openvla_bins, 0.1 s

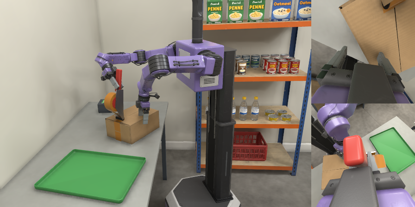R -212 -100 1559, 52 80 -30, -60 10 -80, 26. L -77 88 1630, -7 90 44, -30 -44 85, 94. Base. Camera 777, -4 -94 -35

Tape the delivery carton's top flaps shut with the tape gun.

142 123 145 120 127 134 0 128 128 128 128 128 128 255 128 128 128
